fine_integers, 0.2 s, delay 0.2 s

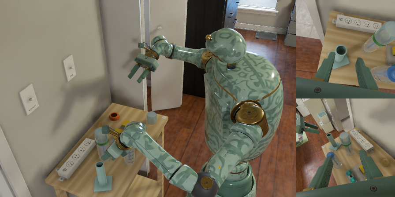R 485 -157 350, 66 56 -51, 62 -78 -4, 54. L 628 181 216, 53 -36 -77, -55 -83 0, 42. Base. Camera 534 994 1066, -8 -80 -59, -99 11 -3
48540,-15669,35022,-23239,-7844,-13009,5352,62826,18148,21575,26617,-8034,9663,4187,0,0,0

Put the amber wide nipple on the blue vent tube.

54685,-17989,26820,-24684,-7659,-12136,5352,65121,21940,20324,26829,-7619,9734,4187,3,10,1
